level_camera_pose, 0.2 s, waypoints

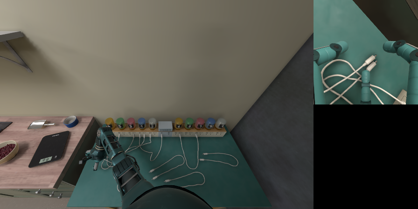R -406 746 269, -52 85 -3, -24 -11 96, 70, tips 0 -44 151, 37 21 151, -37 22 151. Base. Head 17 43. Camera 801, 0 68 73, 100 0 0
R399687317448585497476489596070t500500500i500500500m500500500 B500500500 E500500

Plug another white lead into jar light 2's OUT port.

R399692317446584497477488597070 B500500499 E499500
